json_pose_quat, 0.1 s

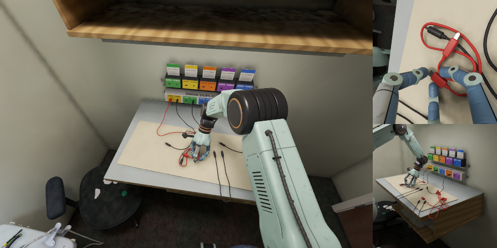R 424 221 844, -50 15 -85, 81 -25 -53, 23, tips 0 -21 147, 17 8 146, -18 7 147. Base. Head 8 50. Camera 46 220 1555, 64 9 -76, 14 -99 0
{"arm": {"position": [0.424, 0.221, 0.844], "rotation": [0.218, -0.772, -0.574, 0.164], "gripper": 0.023, "thumb": [0.000, -0.021, 0.147], "index": [0.017, 0.008, 0.146], "middle": [-0.018, 0.007, 0.147]}, "base": [0.000, 0.000, 0.000], "head": [0.141, 0.871]}

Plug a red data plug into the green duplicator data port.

{"arm": {"position": [0.423, 0.221, 0.841], "rotation": [0.219, -0.772, -0.574, 0.165], "gripper": 0.002, "index": [0.001, 0.001, 0.139], "middle": [-0.002, 0.001, 0.140]}}
